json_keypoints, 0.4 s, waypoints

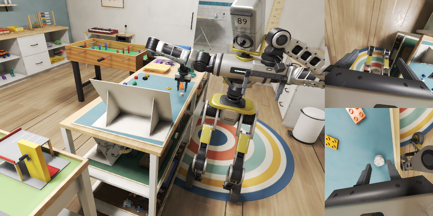R -135 -363 57, 0 0 -100, -4 100 0, 43. L 398 67 347, 0 0 -100, 0 -100 0, 110. Base. Camera 1193 -65 667, -82 -27 -50, -34 94 5
{"right": {"points": [-136.0, -362.4, 177.3, -134.3, -394.3, 57.3, -136.6, -330.9, 57.2]}, "left": {"points": [397.9, 67.0, 466.7, 397.8, 1.8, 346.8, 397.8, 131.8, 346.6]}, "base": [0.0, 0.0, 0.000]}

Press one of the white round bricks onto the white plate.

{"right": {"points": [-136.2, -362.7, 174.5, -134.9, -394.2, 54.4, -137.3, -330.8, 54.5]}, "left": {"points": [397.9, 67.0, 466.6, 397.9, 1.9, 346.7, 397.9, 131.9, 346.5]}, "base": [-0.3, 0.0, 0.000]}
